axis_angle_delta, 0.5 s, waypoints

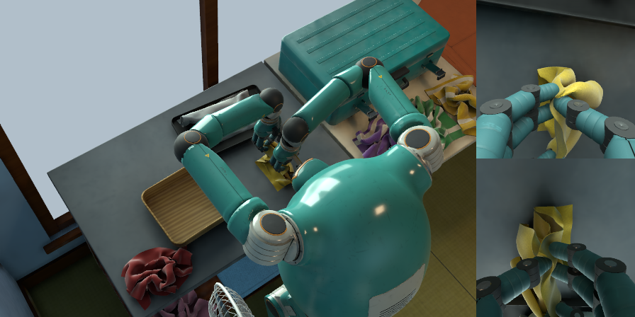R 325 -30 879, 14 1 -99, -4 100 1, 0, tips 0 -12 144, 12 2 146, -12 1 145. L 413 -29 882, 1 0 -100, 4 -100 0, 0, tips 0 6 143, 12 -5 146, -12 -6 146. Base. Camera -393 620 2466, 43 -29 -85, -53 -85 2

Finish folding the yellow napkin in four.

right position: 0.1 2.1 -2.3; rotation: 0.15 -0.04 -0.99 0.5; gripper: 0.0; thumb: 0.0 2.2 -1.1; index: 0.0 -1.9 -1.0; middle: 0.0 -1.7 -0.9
left position: 0.1 2.2 -2.3; rotation: -0.43 -0.90 -0.05 0.5; thumb: 0.0 -2.1 -1.3; index: 0.0 1.8 -1.0; middle: 0.0 1.8 -0.9
base: 0.0 0.0 0.0
